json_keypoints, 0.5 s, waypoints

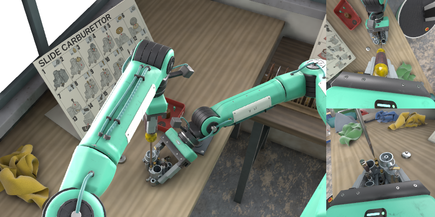R 560 -60 20, 28 84 -47, 95 -32 0, 75. L 560 -45 256, 4 7 -100, -81 59 1, 31. Base. Camera 139 433 1053, 40 -51 -76, -79 -61 -1
{"right": {"points": [526.5, -160.6, 76.1, 515.4, -44.8, 20.3, 605.3, -75.2, 20.0]}, "left": {"points": [554.9, -53.4, 375.6, 539.5, -30.2, 256.1, 580.6, -59.9, 255.8]}, "base": [0.0, 0.0, 0.000]}

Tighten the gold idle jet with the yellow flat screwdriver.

{"right": {"points": [526.5, -160.5, 76.2, 520.0, -46.3, 20.3, 600.7, -73.6, 20.0]}, "left": {"points": [562.4, -53.6, 373.9, 549.7, -49.2, 254.3, 567.8, -40.9, 254.3]}, "base": [-0.1, 0.2, 0.000]}
